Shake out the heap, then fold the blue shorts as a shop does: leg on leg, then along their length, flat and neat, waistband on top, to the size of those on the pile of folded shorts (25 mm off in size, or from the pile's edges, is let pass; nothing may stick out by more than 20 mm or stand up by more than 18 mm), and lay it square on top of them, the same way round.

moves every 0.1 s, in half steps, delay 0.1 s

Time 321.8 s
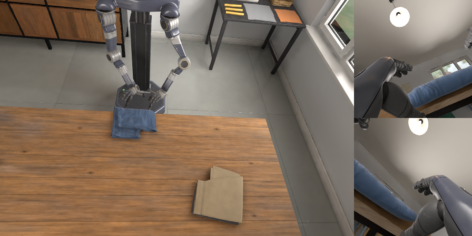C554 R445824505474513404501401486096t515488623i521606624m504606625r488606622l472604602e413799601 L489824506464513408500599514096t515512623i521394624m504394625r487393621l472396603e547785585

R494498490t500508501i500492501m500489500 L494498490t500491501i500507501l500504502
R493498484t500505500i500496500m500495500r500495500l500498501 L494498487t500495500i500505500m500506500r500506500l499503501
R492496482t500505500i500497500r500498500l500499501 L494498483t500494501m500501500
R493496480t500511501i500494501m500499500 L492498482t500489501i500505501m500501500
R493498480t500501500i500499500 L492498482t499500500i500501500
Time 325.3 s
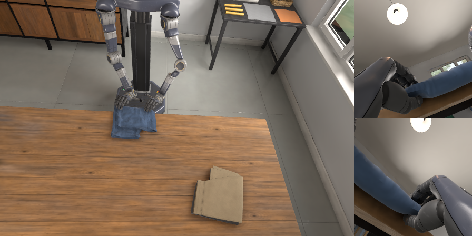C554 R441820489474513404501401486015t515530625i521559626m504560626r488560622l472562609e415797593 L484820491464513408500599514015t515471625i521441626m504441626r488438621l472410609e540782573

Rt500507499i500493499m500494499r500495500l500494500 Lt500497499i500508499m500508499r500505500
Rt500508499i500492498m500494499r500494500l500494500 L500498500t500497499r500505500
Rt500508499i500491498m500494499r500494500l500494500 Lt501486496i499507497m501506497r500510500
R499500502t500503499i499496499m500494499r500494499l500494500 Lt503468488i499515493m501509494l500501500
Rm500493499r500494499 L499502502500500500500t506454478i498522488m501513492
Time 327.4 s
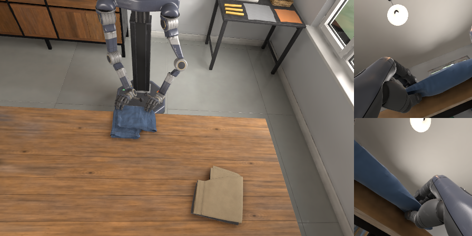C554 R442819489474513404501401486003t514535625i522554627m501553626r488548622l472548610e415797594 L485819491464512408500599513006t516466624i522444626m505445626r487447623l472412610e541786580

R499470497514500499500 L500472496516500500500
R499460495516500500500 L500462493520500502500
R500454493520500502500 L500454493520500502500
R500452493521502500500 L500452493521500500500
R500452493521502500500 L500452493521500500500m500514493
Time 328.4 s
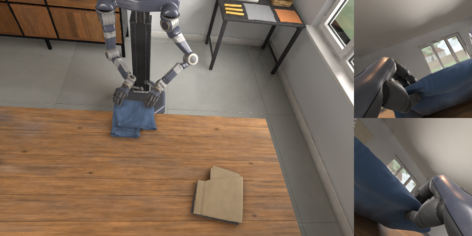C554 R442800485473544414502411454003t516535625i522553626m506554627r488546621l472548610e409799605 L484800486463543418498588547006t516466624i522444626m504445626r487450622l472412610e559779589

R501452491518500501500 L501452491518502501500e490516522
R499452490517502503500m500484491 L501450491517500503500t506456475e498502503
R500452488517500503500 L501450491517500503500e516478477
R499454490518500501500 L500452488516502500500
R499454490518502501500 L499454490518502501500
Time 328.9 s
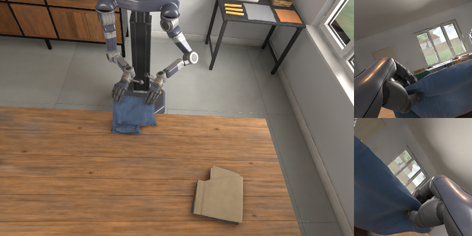C554 R442787482472558424502421439003t516535625i522553626m503553627r488545620l472548610e412799600 L485787483461556427497579561006t516466624i522444626m504446626r487451621l472412610e560780592

R501452491518500501500 L501454491518500501500
R500452493518500501500 L500454493518500501500
R498452496518500501500 L499452495518500501500
R499450497516500500500t506549472 L499450497518500501500
R498448499513500501500 L500448500515500502500
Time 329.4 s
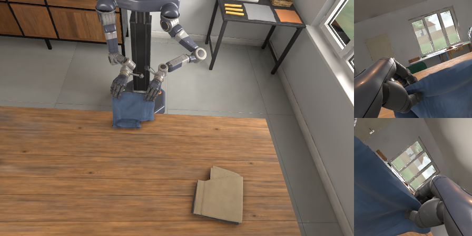C554 R442775479471570435503433426003t516535625i522553626m503553627r488545620l472548610e418796590 L485775481460567437498568573006t516466624i522444626m504446626r487451621l472412610e570758576

R498446499513500501500 L500446500515500502500e513406466
R498448499515500502500 L498448499515500502500e507400467
R500450500515500502500 L498450499515500502500
R500454500513500501500 L498454499513500501500
R496462500512500500500 L497462501513498501500
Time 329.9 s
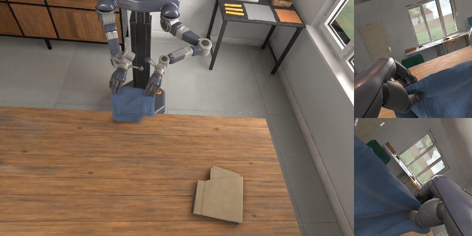C554 R442762479471578445503444417003t516535626i522553626m503553626r488545620l472548610e426790577 L485762480459575448497556583005t515466624i522444626m504446626r487451621l472412610e573733568

R490468501512498500500 L492468502512498500500
R482472503510496499500 L483472506509496501500
R472476505507496500500 L472476509509494501500
R462478506506496501500 L460478514509494501500e473468471
R454480508507496500500 L453480517507496500500e465468468
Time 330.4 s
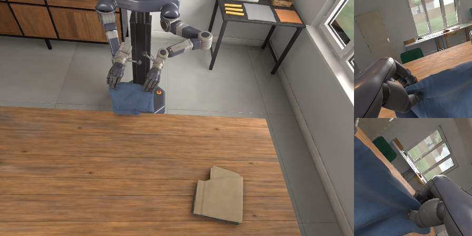C554 R439754479472584453506452412003t516535626i522553626m503553626r488545620l472548610e429784568 L482754481460580454495547588005t515466624i522444626m504446626r487451621l472412610e570718563

R453486510507496500500 L453486517506496501500e467482469
R457490510506496501500 L456490516506496501500e470492471
R465492508504498500500 L465492512e470490476
R476496505503498499500 L478496510503498499500e479494484
L490496506e491498492
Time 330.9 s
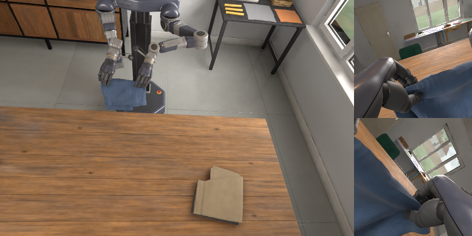C554 R428751481473586457509458410003t516535626i522553626m503553626r488545620l472548610e426783565 L470751485461582458491542590005t515466624i522444626m504446626r487451621l472412610e562713556

R498498503 Le495498497
hold
hold
hold
hold
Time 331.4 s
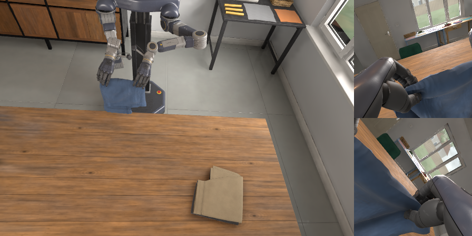C554 R427751481473586457509458410003t516535626i522553626m503553626r488545620l472548610e426783565 L469750485462582458491542590005t515466624i522444626m504446626r487451621l472412610e561712555

hold
hold
hold
hold
hold
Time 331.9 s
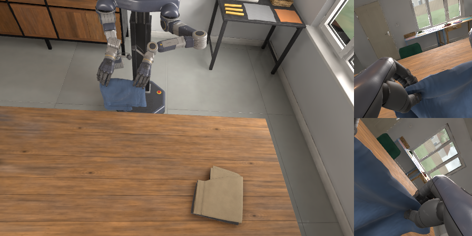C554 R427751481473586457509458410003t516535626i522553626m503553626r488545620l472548610e426783565 L469751485462582458491542590005t515466624i522444626m504446626r487451621l472412610e561712555

hold
hold
hold
hold
hold
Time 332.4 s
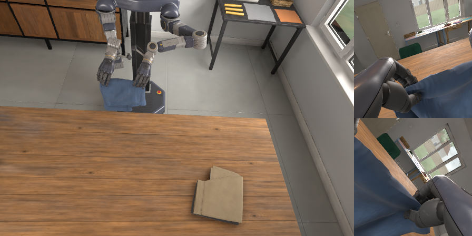C554 R427751481473586457509458410003t516535626i522553626m503553626r488545620l472548610e426783565 L469751485462582458491542590005t515466624i522444626m504446626r487451621l472412610e561712555

hold
hold
hold
hold
hold
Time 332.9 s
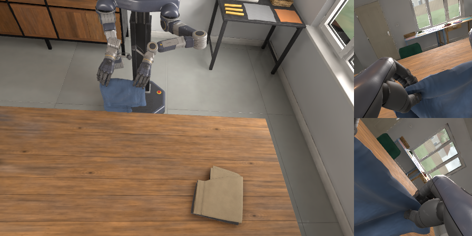C554 R427751481473586457509458410003t516535626i522553626m503553626r488545620l472548610e426783565 L469751485462582458491542590005t515466624i522444626m504446626r487451621l472412610e561712555

hold
hold
hold
hold
hold
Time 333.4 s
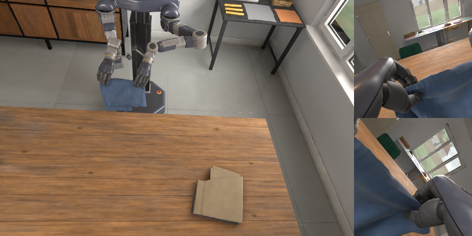C554 R427751481473586457509458410003t516535626i522553626m503553626r488545620l472548610e426783565 L469751485462582458491542590005t515466624i522444626m504446626r487451621l472412610e561712555

hold
hold
hold
hold
hold
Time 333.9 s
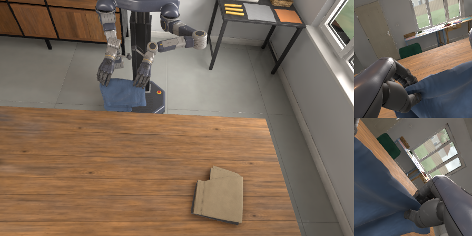C554 R427751481473586457509458410003t516535626i522553626m503553626r488545620l472548610e426783565 L469751485462582458491542590005t515466624i522444626m504446626r487451621l472412610e561712555

hold
hold
hold
hold
hold
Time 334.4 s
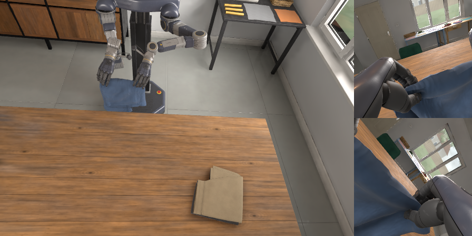C554 R427751481473586457509458410003t516535626i522553626m503553626r488545620l472548610e426783565 L469751485462582458491542590005t515466624i522444626m504446626r487451621l472412610e561712555

hold
hold
hold
hold
hold
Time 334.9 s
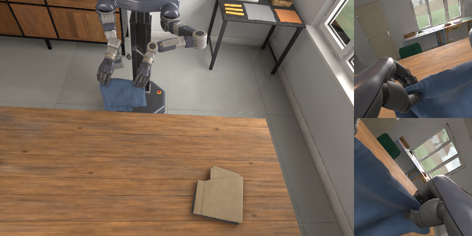C554 R427751481473586457509458410003t516535626i522553626m503553626r488545620l472548610e426783565 L469751485462582458491542590005t515466624i522444626m504446626r487451621l472412610e561712555

hold
hold
hold
hold
hold
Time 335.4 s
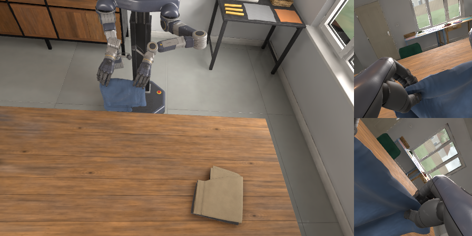C554 R427751481473586457509458410003t516535626i522553626m503553626r488545620l472548610e426783565 L469751485462582458491542590005t515466624i522444626m504446626r487451621l472412610e561712555

hold
R491498504 L492498507500498500500
R481498505502498501500 L483498509
R471496506502496501500 L472498512502496501500
R465494508502496501500 L464496514502494501500
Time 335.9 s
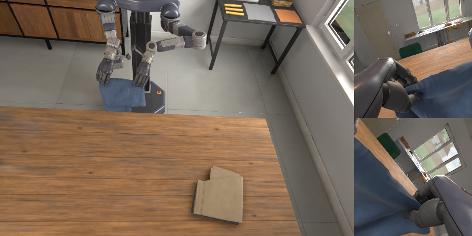C554 R425751481473586457510459410003t516535626i522553626m503553626r488545620l472548610e425783565 L467751486462582458490542590005t515466624i522444626m504446626r487451621l472412610e559713554

R460496509503494499500 L460496518502494501500
R457496510503494499500 L457494519503494499500e458492473
R456496509502494501500 L456494521503494499500e455488474
R456494509502494501500 L456496521502494501500e452494475
R456494512504494500500 L454496520502494501500e449498476
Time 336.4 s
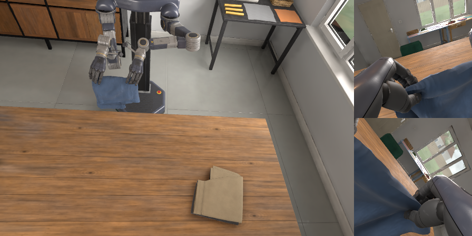C554 R415750483475587458515460409003t516535626i522553626m503553626r488545620l472548610e421783563 L457750490464583458485540591005t515466624i522444626m504446626r487451621l472412610e549712547

R457496510503494502500 L454496520504494500500e448498477
R457496510502494501500 L456496521504494500500e449498480
R456496512503494499500 L458496522502494501500e450498483
R458496513503494499500 L458496522502494501500
R461496512502494501500 L457496519502492501500
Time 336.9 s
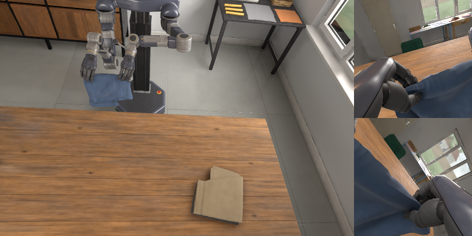C554 R403749486477588459521463409003t516535626i522553626m503553626r488545620l472548610e416782561 L444750495466584458480537591005t515465624i522444626m504446626r487451621l472412610e535711541

R459496511503494502500e488492489 L457496519502494501500
R459496511503494502500 L458498522502494501500
R461496512503494499500 L458498522503494499500
R460498514503494499500 L458498522503494499500e445498496
R462498515502494501500 L458498522502494501500m501514492e445496499
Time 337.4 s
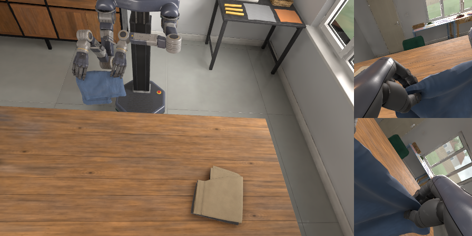C554 R391749488479589460526465410003t516535626i522553626m503553626r488545620l472548610e412780559 L432749500468585458474535590005t515465624i522444626m504445626r487451621l472412610e519712538

R462496515502494501500 L458496522502494501500e444500500
R462496515502494501500 L459498523502492501500e443504502
R462498515500494500500 L459498523501492503500i497527487m504513493e444504505
R463498513500494500500 L459498523502494501500e448502507
R463496513502494501500 L459498523500494500500
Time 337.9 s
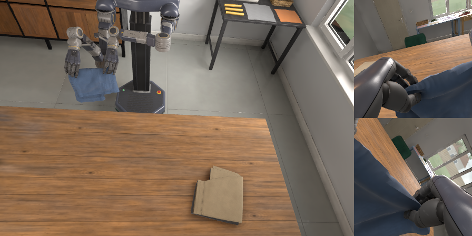C554 R380749492481590460532467411003t516535626i522553626m503553626r488545620l472548610e406778556 L420749506470585457468533589005t514465624i522444626m501446626r487451621l472412610e503712538

R464496514502494501500 L460498521500494500500m504514493
R463498516502494501500 L459498523502494501500t507456475
R463498516502492501500 L461496524502494501500i498528486
R463496516500492500500 L461498524499494502500
R463496516500494500500 L461498524499492502500e446498522
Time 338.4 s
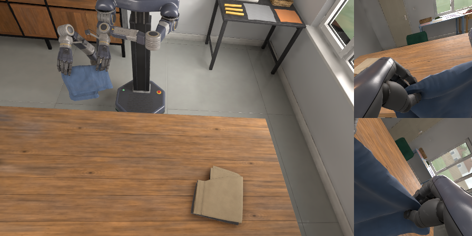C554 R369749495483590460537468413003t516535626i522553626m503553626r488545620l472548610e399775555 L408749511473586457463532587005t514465624i521444627m501446626r487451621l472412610e489713542

R464496514502494501500 L460498525502492501500
R464496514502494501500 L460496525502494501500
R464498514502494501500 L461498524502494501500
R469498514500494500500 L465496521500494500500
R471496514500496500500 L469496521500494500500
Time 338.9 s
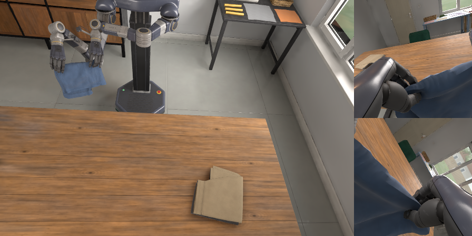C554 R359749498486590460543469415003t517535626i522553626m503553626r488545620l472548610e391772554 L397749517475586456457531585005t514465624i521444627m501446626r487451621l472412610e475714548

R480496511502496501500 L477498517
R486496508 L484498512499498502500
R494496506 L493498508
hold
hold
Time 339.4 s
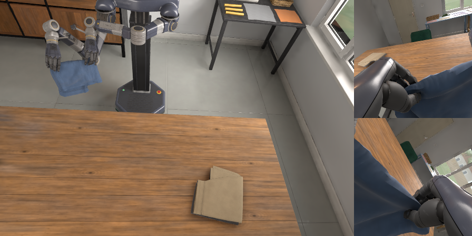C554 R353749500487591460545470416003t517535626i522553626m503553626r488545620l472548610e387770553 L390749521476586455454531583005t514465624i521444627m501446626r487451621l472412610e467715553

hold
hold
L503498502
R505496503 L505498503
hold
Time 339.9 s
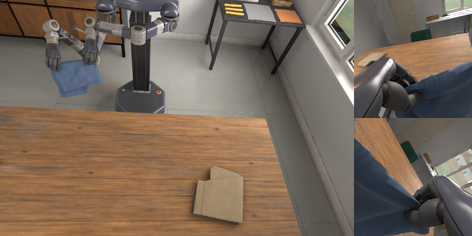C554 R353749500487591460545470416003t517535626i522553626m503553626r488545620l472548610e387770554 L391749520476586455454531583005t514465624i521444627m501446626r487451621l472412610e467715553

hold
L503496502
hold
hold
L502498504
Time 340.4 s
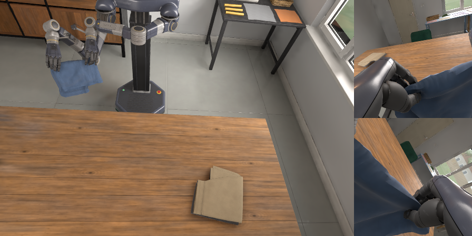C554 R354749501487591460545470416003t517535626i522553626m503553626r488545620l472548610e387770553 L391749520476586455454531583005t514465624i521444627m501446626r487451621l472412610e468715553

hold
B501500500
hold
B501500501
B501500501
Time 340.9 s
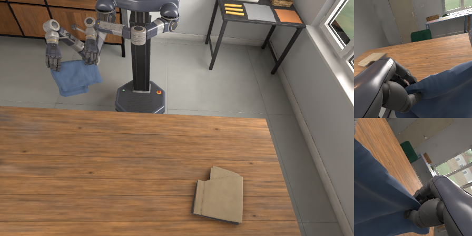C554 R354749500487591460545470416003t517535626i522553626m503553626r488545620l472548610e387770553 L391749520476586455454531583005t514465624i521444627m501446626r487451621l472412610e468715553

B502500502
B503500502
B503500503
B503499503
B503499503
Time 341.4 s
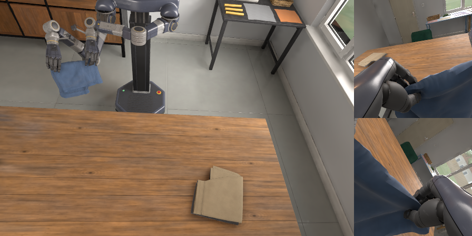C554 R355749498487591460546470416003t517535626i522553626m503553626r488545620l472548610e388770552 L392749519477586454454531583005t514465624i521444627m501446626r487451621l472412610e468715552

B504500504
B505500504
B505500505
B505499505
B506499505
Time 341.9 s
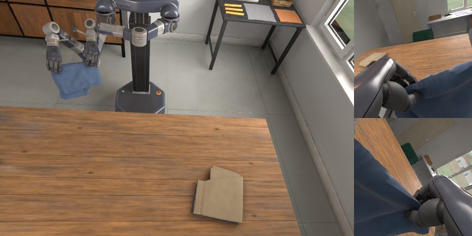C554 R356749494488591460547470417003t517535626i522553626m503553626r488545620l472548610e389770548 L393749515477586454453531582005t514465624i521444627m501446626r487451621l472412610e469715550

B507499506
B507500507
B507500507
B508500507
B508499507
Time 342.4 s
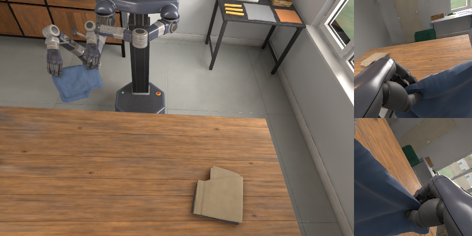C554 R359749488489591459549470418003t517535626i522553626m503553626r488545620l472548610e391770543 L396749510478586454451531581005t514465624i521444627m501446626r487451621l472412610e471715546

B508499507
B509499508
B510499509
B510499509
B510500509
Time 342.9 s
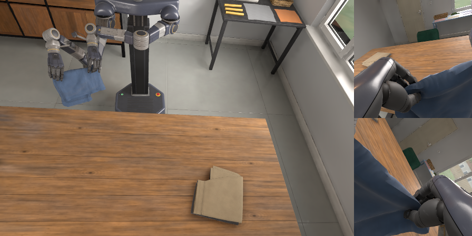C554 R363749481490591459551470420003t517535626i522553626m503553626r488545620l472548610e393770536 L399749504480586453448532580005t514465624i521444627m501446626r487451621l472412610e473715542

B510500510
B511499510
B511499510
B512499511
B512499511
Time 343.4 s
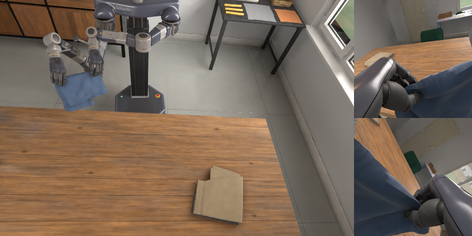C554 R369749471491591459554470422003t517535626i522553626m503553626r488545620l472548610e396770528 L404749495481586452445531578005t514465624i521444627m501446626r487450622l472412610e476715536

B512499511
B513499512
B513499512
B513499512
B514499512
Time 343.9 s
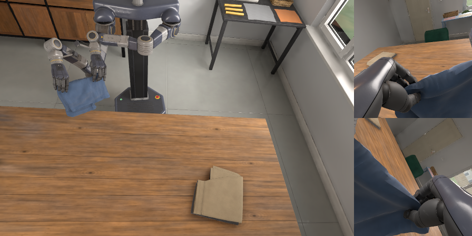C554 R376749460493591458558470424003t517535626i522553626m503553626r488544620l472548610e401770518 L410749486484586451442531575005t514465624i521444627m501446626r487450622l472412610e480715530

B514499513
B514499513
B514499513
B515499513
B515499514
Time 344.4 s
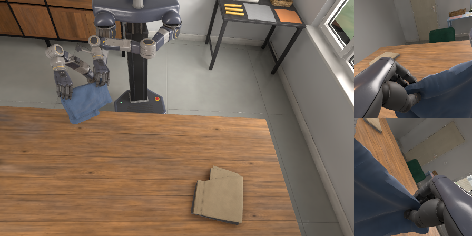C554 R384749449495591458562470427003t517535626i522553626m503553626r488544620l472548610e406770508 L417749476486586451438531572005t514465624i521444627m501446626r487450622l472412610e485715524

B515499514
B515499514
B516499514
B516499515
B516499515
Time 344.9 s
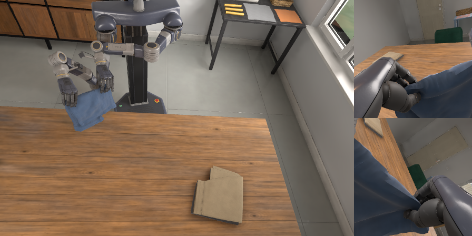C554 R394749437497591458565470431003t517535626i522553627m503553626r488544620l472548610e413770496 L425749466489586450435531569005t514465624i521444627m501446626r487450622l472412610e490715517

B516499515
B517499515
B517499515
B517499515
B517499516
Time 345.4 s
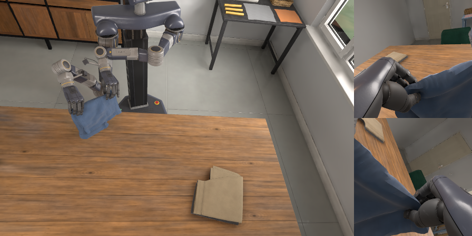C554 R405749424500591458569470435003t517535626i522553627m503553626r488544620l472548610e420770485 L434749455492586449431531565005t514465624i521444627m501446626r487450622l472412610e497715509

B517498516
B517498516
R501498503 B517499516
B517499516
B517499516
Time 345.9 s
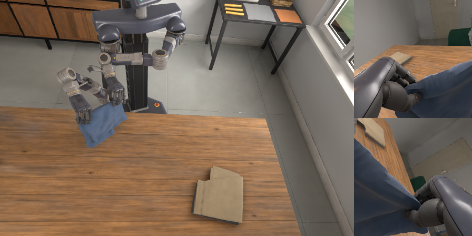C554 R417749411503591458573470439003t517536626i522553627m503553626r488544620l472548610e429770473 L444749444495586449427531560005t514465624i521444627m501446626r487450622l472412610e504715502

B518499516
B518499516
B517499516
B517499516
B518498516
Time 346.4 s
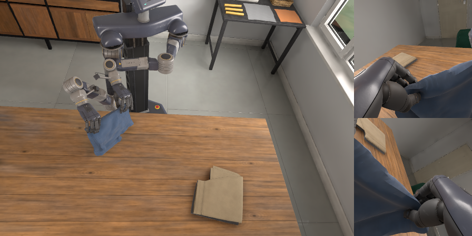C554 R431749399505591458577470444003t517536626i522553627m503553626r489544620l472548610e438770462 L456749433498586449423531556005t514465624i521444627m500446626r487450622l472412610e511715496

B518498516
B517499516
B517499516
B518499516
B518499516
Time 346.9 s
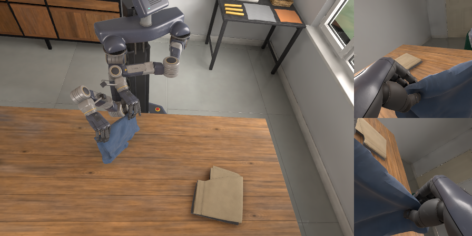C554 R445749388508591459580470448003t517536626i522553627m503553626r489544620l472548610e449770451 L468749424501586449420531551005t514465624i521444627m500446626r487450622l472412610e519715489

B517499516
B517499516
B517499516
B517499515
B517498515
